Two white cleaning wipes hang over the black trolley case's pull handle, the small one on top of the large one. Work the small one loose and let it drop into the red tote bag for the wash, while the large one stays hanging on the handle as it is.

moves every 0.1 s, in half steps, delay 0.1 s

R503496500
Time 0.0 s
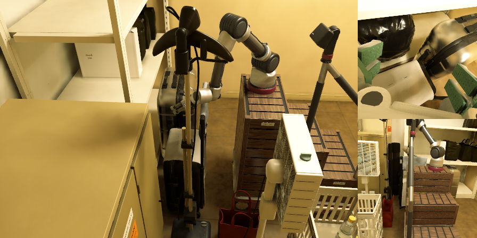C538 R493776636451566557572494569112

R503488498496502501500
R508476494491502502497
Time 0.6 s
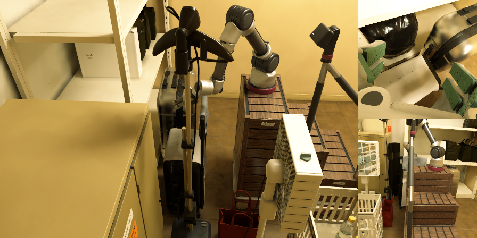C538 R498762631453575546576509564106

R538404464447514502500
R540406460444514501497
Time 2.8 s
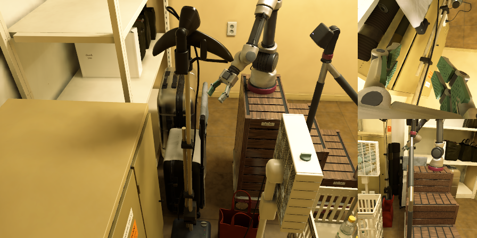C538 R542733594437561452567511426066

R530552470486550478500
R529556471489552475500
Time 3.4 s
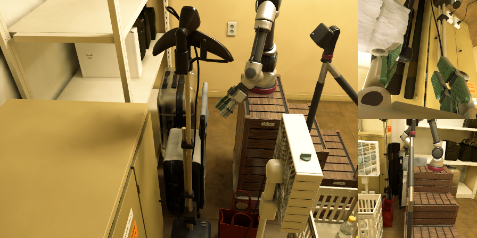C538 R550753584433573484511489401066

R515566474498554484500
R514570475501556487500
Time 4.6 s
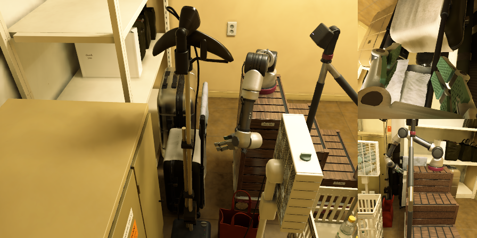C538 R552807582449559562423500436066

R502542526513508511500
R502518513506502505500
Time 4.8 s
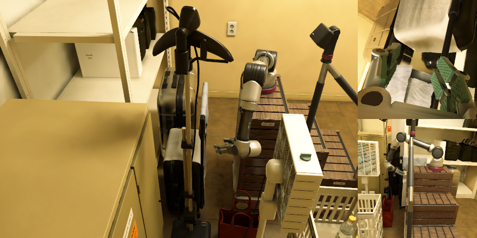C538 R552815586449551569420500441066

R501504504
hold
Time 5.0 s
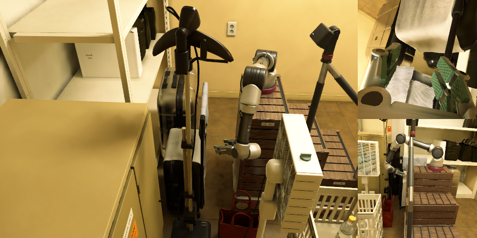C538 R552816586448550570420500440066

hold
hold
hold
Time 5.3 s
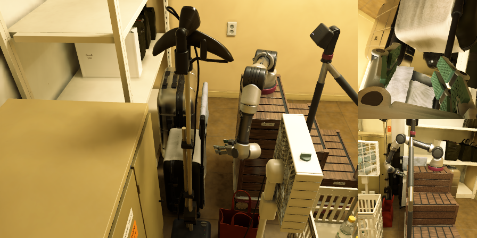C538 R552816586448550569420500440066

hold
R504494502
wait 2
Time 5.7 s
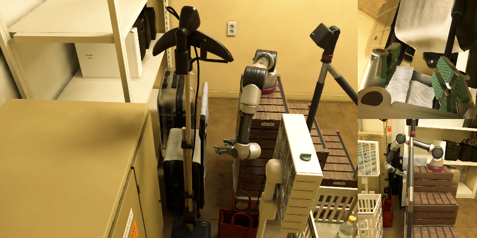C538 R552816586448550569420500440066

hold
R487498519500500500473
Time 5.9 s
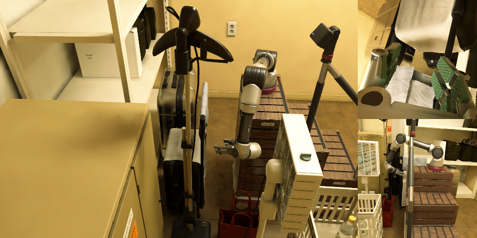C538 R552816586448550569420500440066

R472498540
R461496558
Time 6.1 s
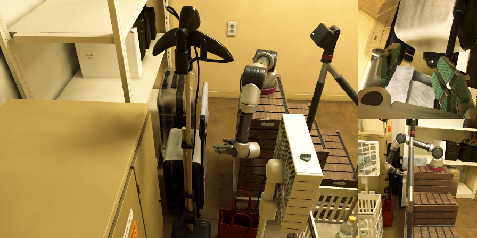C538 R550816589448550569420500440066

R459496562
R461496558
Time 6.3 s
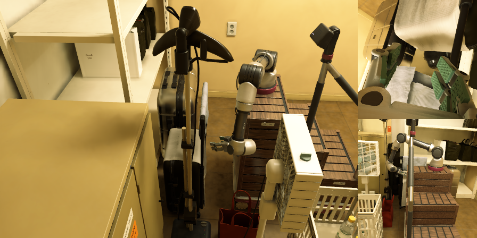C538 R545816597448550569420500440062

R468498548
R474496542
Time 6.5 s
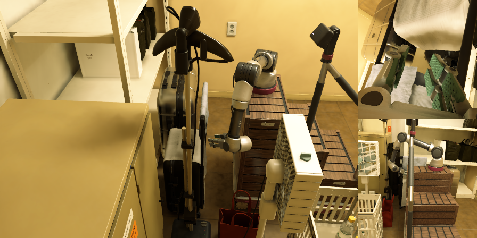C538 R541816602448550569420500440039

R477496537
R478496534
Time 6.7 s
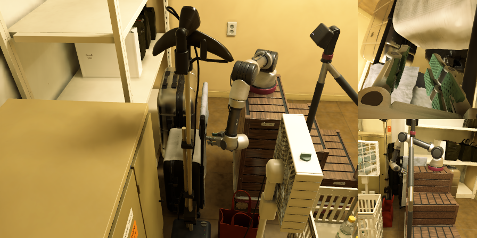C538 R539816605448550569420500440039

R476496532
R478496531
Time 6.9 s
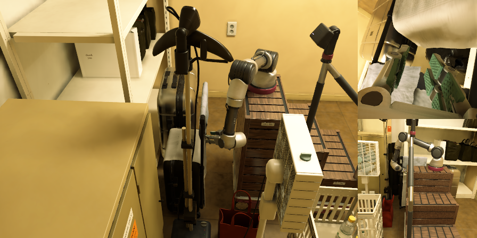C538 R536816608448550569420500440039

R482496526
R490498517
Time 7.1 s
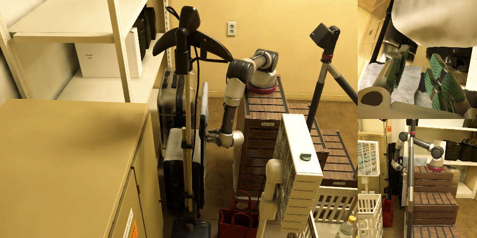C538 R533816612448550569420500440039

hold
hold
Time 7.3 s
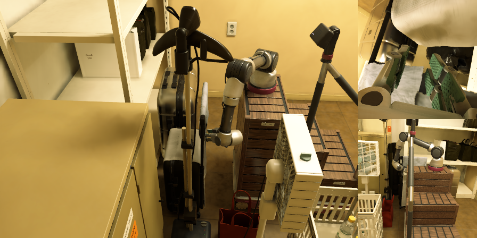C538 R533816613448550569420500440039

R501496502500500500461
R501496502
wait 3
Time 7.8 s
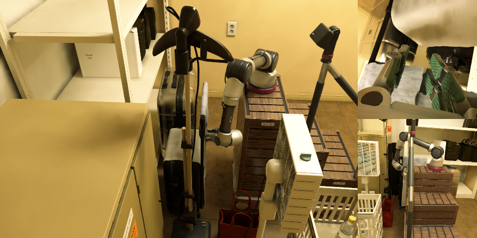C538 R533816613448550569420500440039

hold
hold
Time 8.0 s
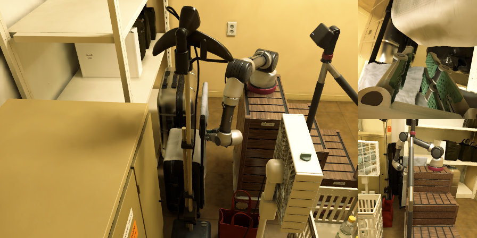C538 R533816613448550569420500440013

hold
R504494499
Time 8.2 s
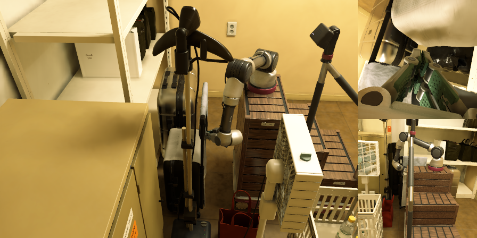C538 R533816613448550569420500440001

R519484489
R536472478
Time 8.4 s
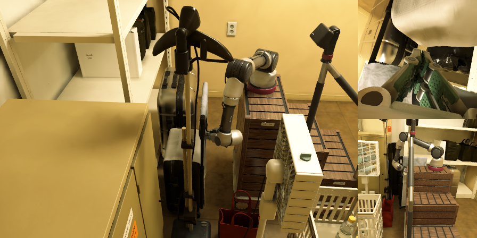C538 R533815612448550569420500440001

R549462469
R554460468
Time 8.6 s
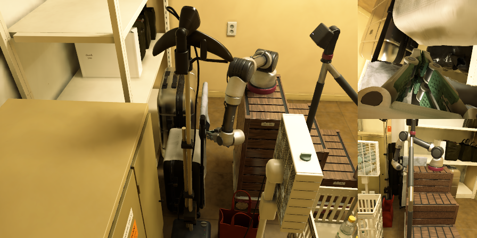C538 R538812609448550569420500440001

R546464471
R533472481
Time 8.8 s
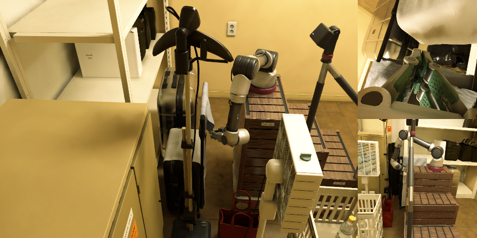C538 R543808606448550569420500440001

R517484490
hold
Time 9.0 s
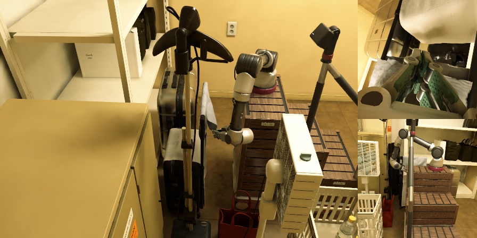C538 R545806604448550569420500440001

hold
hold
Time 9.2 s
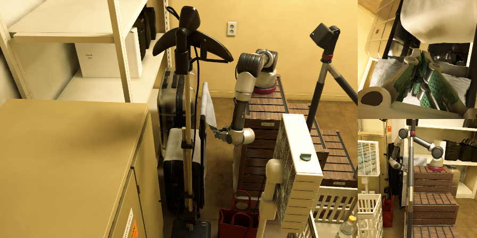C538 R546806604448550569420500440001

hold
hold
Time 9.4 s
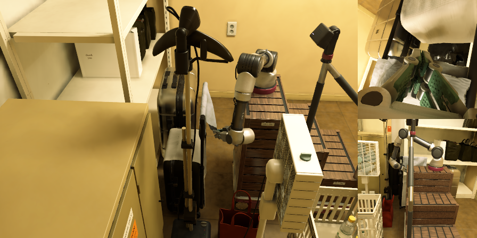C538 R546806604448550569420500440001

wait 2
R506470501
R508442501498502501500
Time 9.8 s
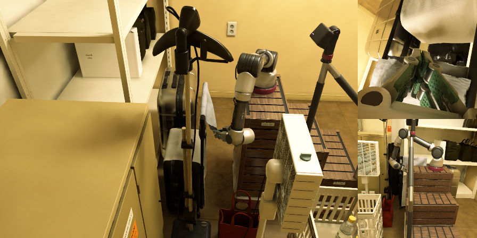C538 R546804604448550569420500440001

R510414500496504505500
R513398501494506509500
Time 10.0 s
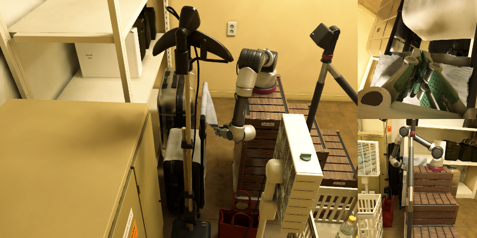C538 R547798604448551569420499440001

R517390500488512514500
R520390500483516520500
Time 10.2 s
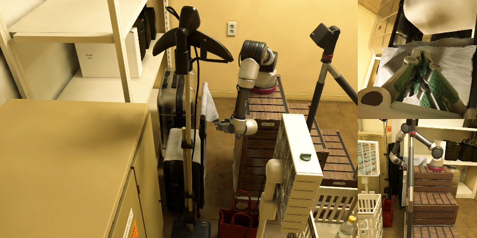C538 R548787603448551569419495442001

R523390498479518528500
R526392495473520535500
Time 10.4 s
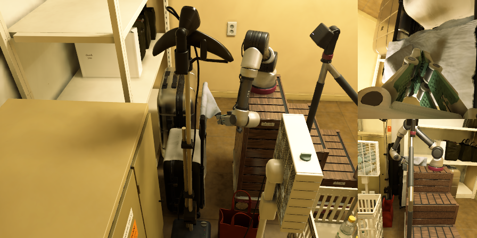C538 R550776603448552568416484448001

R528392494467520539500
R527392493464518542500
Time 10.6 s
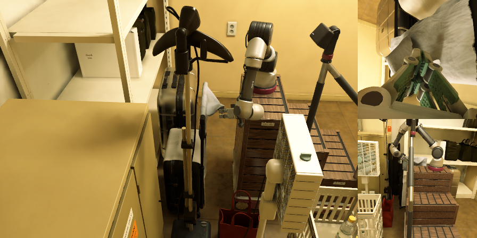C538 R553765603446553566416468457001

R530392490461514541500
R530394490458508541500
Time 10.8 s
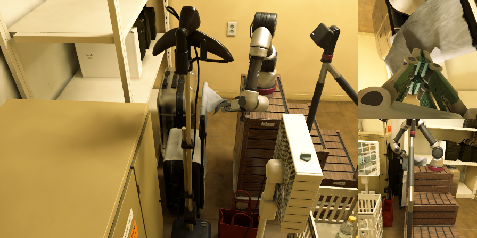C538 R557751601441553560421447470001

R532394489456502538500
R532394489453498534500
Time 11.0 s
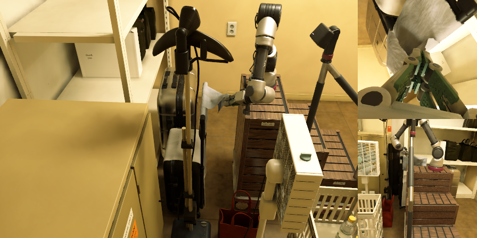C538 R559743600435554554427435478001

R535394490450496530500
R535396487450496527500
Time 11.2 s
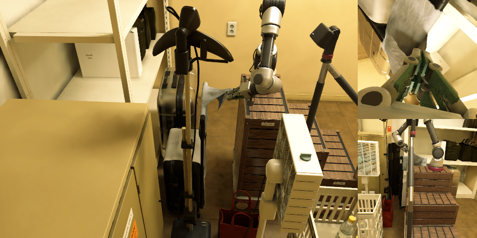C538 R562732599429555544435424489001

R538398477448496521500
R537404466447496519500
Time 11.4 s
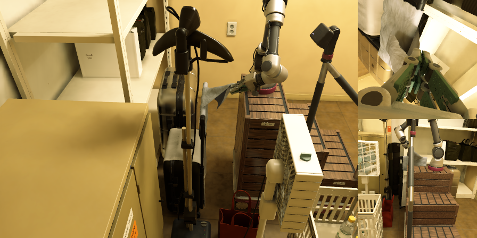C538 R566721597423555533442418503001

R538418447445496513500
R537438426444496509500
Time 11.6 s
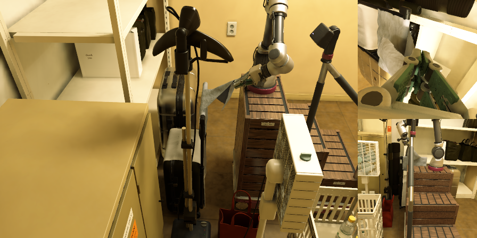C538 R570712593419556520447417518001

R531466408444496504500
R525490395444496501500
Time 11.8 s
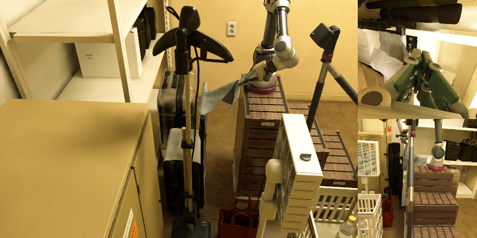C538 R573706585418557508449421534001

R521512390445496496500
R518524390444494491500
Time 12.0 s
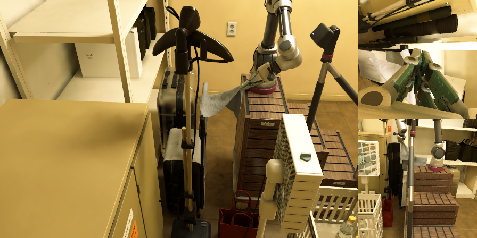C538 R575706574418557496449429549001

R517536395443494487500
R515544399445494483500
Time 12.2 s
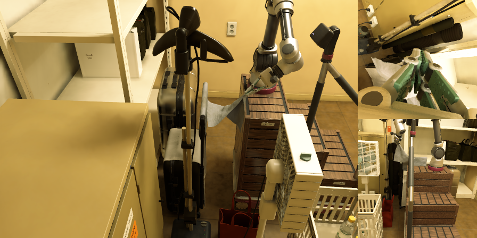C538 R577710560421557480445446563001

R514558408449494478500
R513570416452494476500
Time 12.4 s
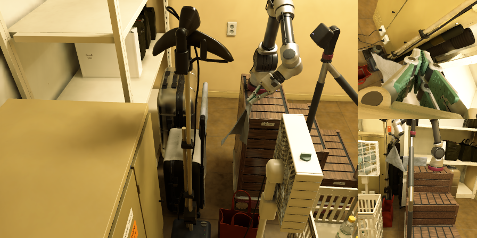C538 R579716550425558468440463571001

R512584432458492474500
R509594444467490475500
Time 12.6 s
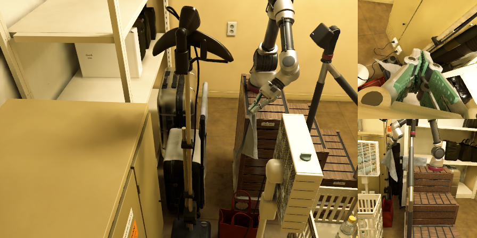C538 R579722543430558459437476574001

R507600455475488479500
R506602464481488481500
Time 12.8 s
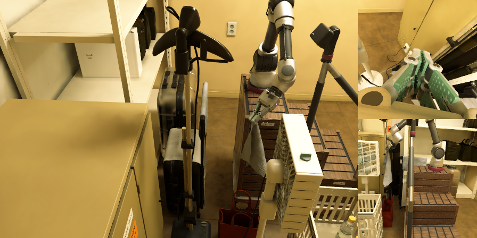C538 R580731538436559450433489573001

R506602468489486488500
R503596470495486494500
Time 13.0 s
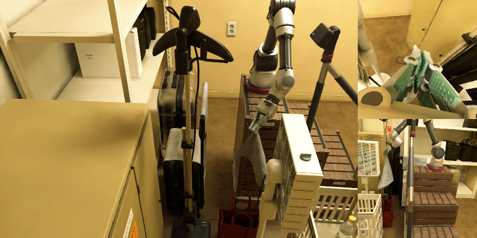C538 R580742534442560444429498571001

R504578475500488497500
R503554483
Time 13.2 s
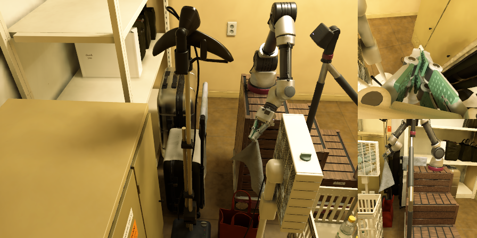C538 R581753529447560440425500567001

R504528492500496500500
hold
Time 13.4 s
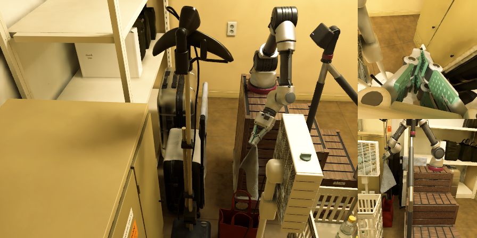C538 R581757528447560440425500566001

hold
hold
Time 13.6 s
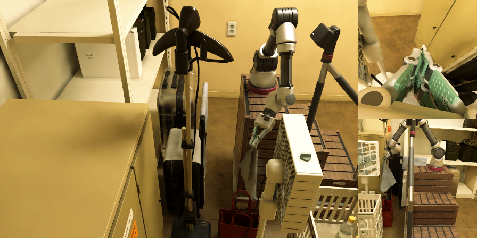C538 R581757528448560439424500565001

hold
hold
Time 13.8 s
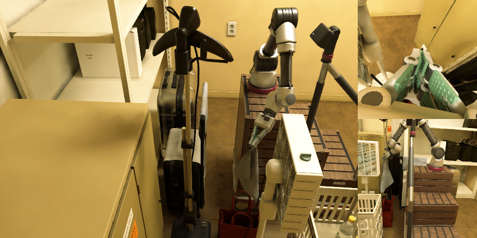C538 R581757528448560439424500565001

hold
hold
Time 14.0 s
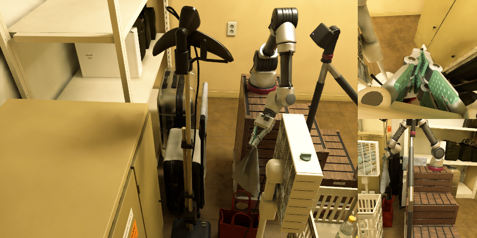C538 R581757528448560439424500565001

hold
hold
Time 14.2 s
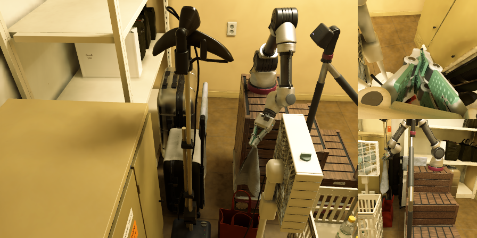C538 R581757528448560440424500565001

hold
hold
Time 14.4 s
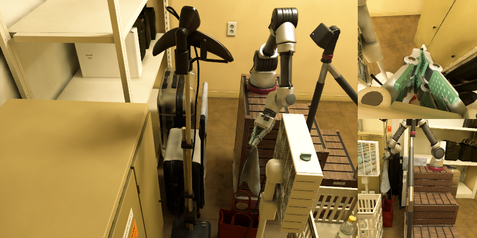C538 R581757528448560440424500565001

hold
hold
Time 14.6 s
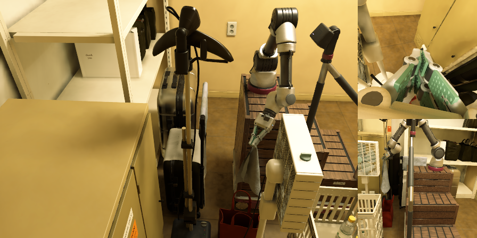C538 R581757528448560440424500565001

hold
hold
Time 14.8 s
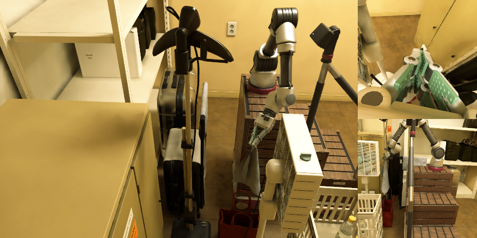C538 R581757528448560440424500565001

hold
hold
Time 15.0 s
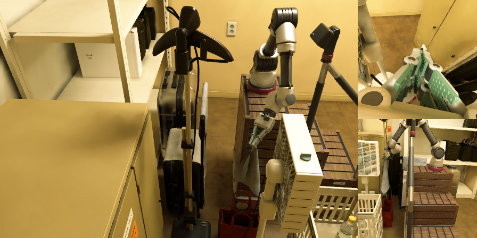C538 R581757528448560440424500565001

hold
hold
